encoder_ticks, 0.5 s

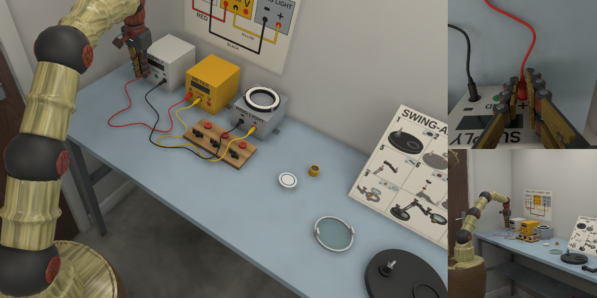R joints -23 42 3 60 -2 71 26, 745 296 59, 7 0 -100, 5 100 0, 12. Torso joints 32. Base. Camera -47 -455 843, 61 29 -74, 52 -85 9
1786,2524,2087,2727,2029,2853,2347,12,32,0,0,2048

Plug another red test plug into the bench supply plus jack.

1786,2525,2086,2726,2030,2856,2347,22,32,0,0,2048
